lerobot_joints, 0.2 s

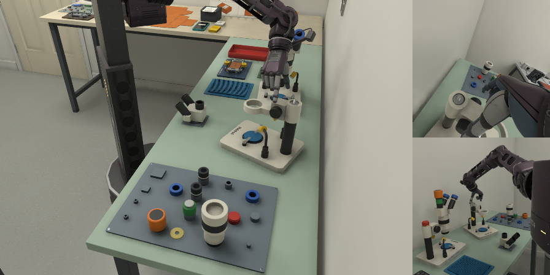R joints -13 114 -33 73 90 -68 137, 250 -703 213, 14 -21 -97, -83 -56 0, 59, tips 13 -10 103, 13 87 105, 5 36 64, -8 34 56, -18 33 50. Torso joints 692. Base. Camera -270 -1376 651, 32 74 -59, 92 -39 0
{"j1.pos": -12.9, "j2.pos": 114.4, "j3.pos": -33.1, "j4.pos": 73.0, "j5.pos": 89.7, "j6.pos": -67.6, "j7.pos": 136.6, "grip.pos": 74, "thumb_x.pos": 12.8, "thumb_y.pos": -10.2, "thumb_z.pos": 103.4, "index_x.pos": 13.0, "index_y.pos": 87.0, "index_z.pos": 104.5, "middle_x.pos": 5.0, "middle_y.pos": 36.4, "middle_z.pos": 63.6, "ring_x.pos": -8.0, "ring_y.pos": 33.9, "ring_z.pos": 55.9, "little_x.pos": -18.3, "little_y.pos": 32.7, "little_z.pos": 50.3, "t1.pos": 692.1, "forward.pos": 0.0, "left.pos": 0.0, "turn_left.pos": 0.0}

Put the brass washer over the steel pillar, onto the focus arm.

{"j1.pos": -11.8, "j2.pos": 115.1, "j3.pos": -33.7, "j4.pos": 73.1, "j5.pos": 90.0, "j6.pos": -67.9, "j7.pos": 135.5, "grip.pos": 49, "thumb_x.pos": 12.8, "thumb_y.pos": 1.8, "thumb_z.pos": 99.3, "index_x.pos": 13.0, "index_y.pos": 75.0, "index_z.pos": 97.5, "middle_x.pos": 5.0, "middle_y.pos": 37.0, "middle_z.pos": 62.1, "ring_x.pos": -8.0, "ring_y.pos": 33.9, "ring_z.pos": 56.0, "little_x.pos": -18.2, "little_y.pos": 32.7, "little_z.pos": 50.3, "t1.pos": 692.1, "forward.pos": -0.1, "left.pos": -0.1, "turn_left.pos": 0.0}
